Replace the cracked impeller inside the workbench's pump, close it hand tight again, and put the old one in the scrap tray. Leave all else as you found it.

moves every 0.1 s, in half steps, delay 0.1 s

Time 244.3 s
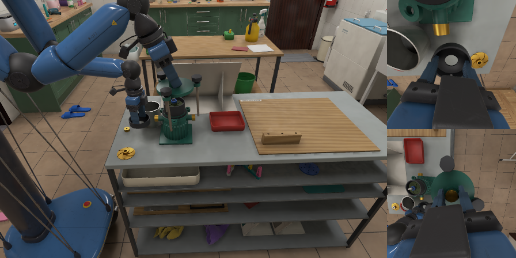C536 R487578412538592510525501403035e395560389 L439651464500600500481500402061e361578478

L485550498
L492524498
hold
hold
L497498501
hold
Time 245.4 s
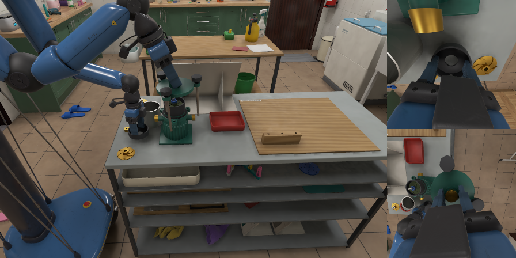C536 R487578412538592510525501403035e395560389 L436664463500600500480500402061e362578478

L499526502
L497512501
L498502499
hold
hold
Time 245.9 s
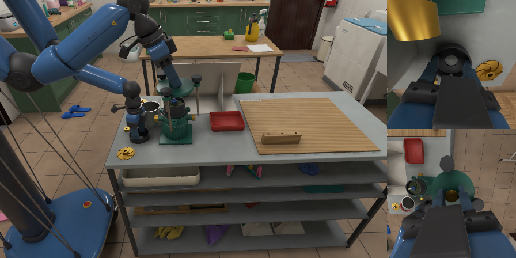C536 R487578412538592510525501403035e395560389 L437669463500600500480500402061e365577477

hold
L498500499500500500490
L498500499500500500490
L498500499500500500490
hold
L500500500498500499496
hold
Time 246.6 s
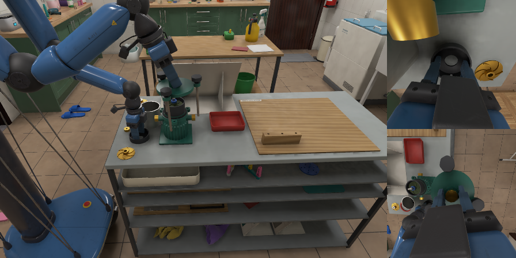C536 R487579412538592510525501403035e395560389 L436669463500600500480500402051e365577477

L499498502500500500500
hold
hold
hold
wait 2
L500472500
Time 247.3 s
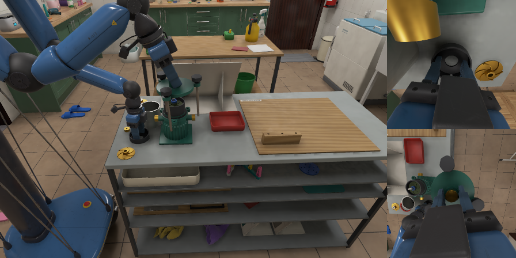C536 R487578412538592510525501403035e395560389 L437669463500600500480500402049e365577477

L504442500500500500487
L516426504500498500500
L527420509500496500500
L538418510500494500500
L543418513500494500500
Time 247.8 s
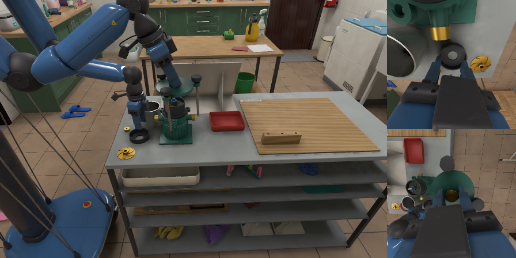C536 R487578412538592510525501403035e395560389 L441652464501600500482500402045e363577478

L548418513502494501500
L549418512502494501500
L551420511500494500500
L554424510499492502500
L560428509499492502500
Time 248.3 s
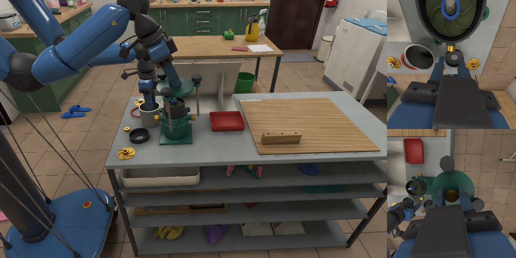C536 R487578412538592510525501403035e395560389 L455630468500600500489500401036e374574478

L565434507500490500500
L570440506500488500500
L572448502500488500500
L559460502500490500500
L541472501501494498500
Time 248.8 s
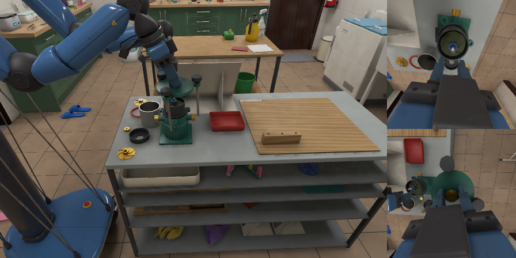C536 R487579412538592510525500403035e395560389 L474614469500600500499500400036e393562477

L521484500
L505492499
hold
hold
hold
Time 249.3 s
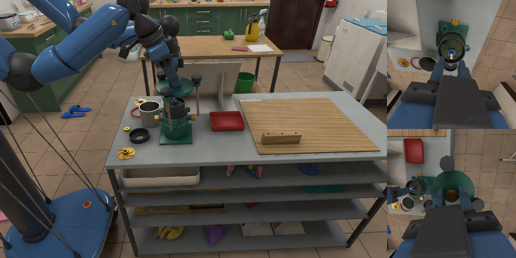C536 R487578412538592510525501403035e395560389 L479611469500600500501500400036e399557477

hold
L499528502
L497554501
L497560501
L498554499
L498542499
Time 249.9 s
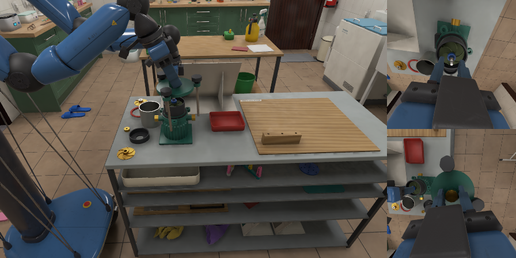C536 R487578412538592510525501403035e395560389 L479620469500600500501500400036e399557477

L498528499
L497512501
L497502501
hold
hold
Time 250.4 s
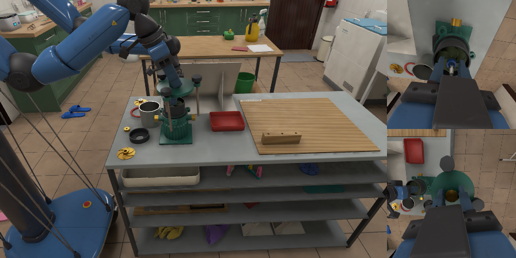C536 R487578412538592510525501403035e395560389 L478628469500600500501500400036e399557477

L500498500500498500465
hold
hold
hold
L497498501
hold
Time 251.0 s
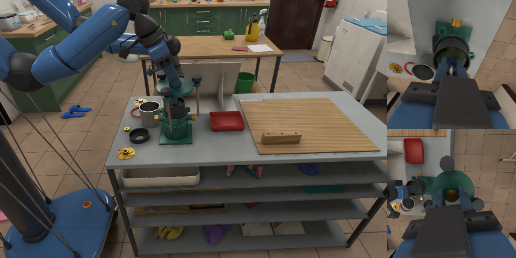C536 R487579412538592510525501403035e395560389 L479628469500600500501500400023e400557477

hold
hold
L498470499
L498442499
L497434501
L497442501
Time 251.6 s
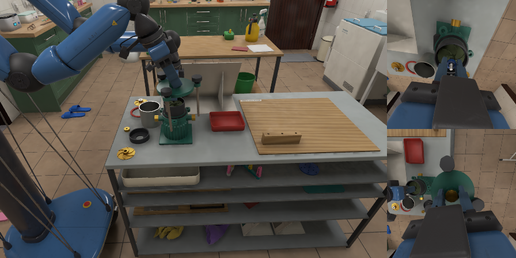C536 R487579412538592510525501403035e395560389 L479621469501600500501500400023e399558477

L496458500
L493476496500502500500
L486494492500506500500
L478506485500510500500
L460518473500516500500
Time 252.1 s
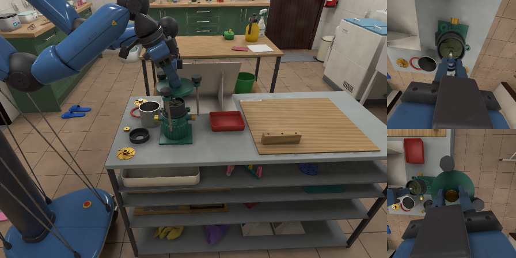C536 R487578412538592510525501403035e395560389 L477612468500600500499500400023e397559476

L440532461498524499500
L429546455499526497500
L426556453501524498500
L426564453500520500500
L428568456499518502500
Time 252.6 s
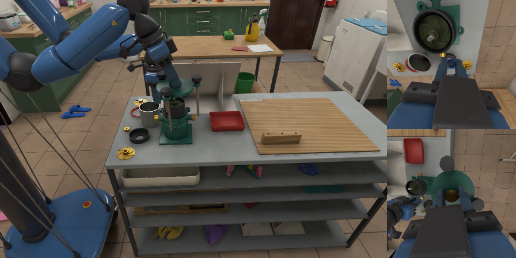C536 R487578412538592510525501403035e395560389 L462623458501600500479500402023e382569473

L429570459499516502500
L431570460500514500500
L431570460500514500500
L431572460500514500500
L431572463500514500500
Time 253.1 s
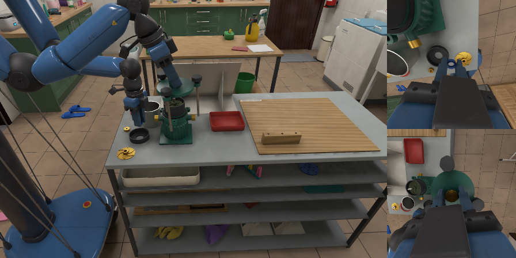C536 R487579412538592510525501403035e395560389 L443642446500600500464500407023e367576472

L435568465499512502500
L448554470499510502500
L464536479
L481518489498504499500
hold
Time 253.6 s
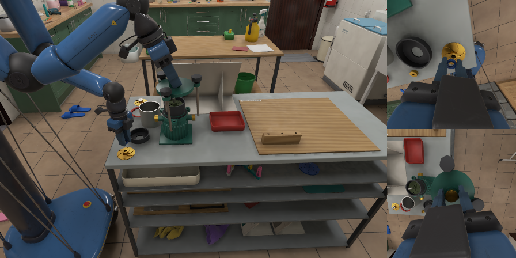C536 R487578412538592510525501403035e395560389 L428659437500600500455500411023e359578472

L497498501500500500500
hold
hold
hold
L500512500
L501526498
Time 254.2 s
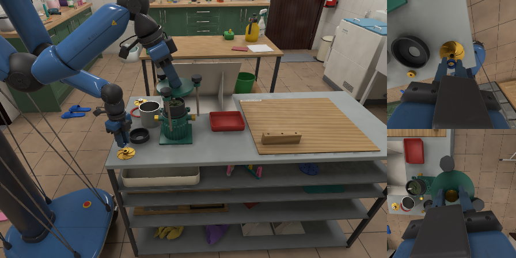C536 R487578412538592510525501403035e395560389 L427660437500600500454500411023e358578472

L501528498
L501522498
L500512500
hold
hold
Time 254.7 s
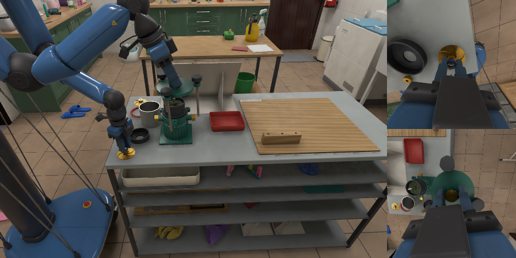C536 R487579412538592510525501403035e395560389 L427666437500600500454500411023e361577470

hold
hold
L498508499
L497516498
L498512499
hold
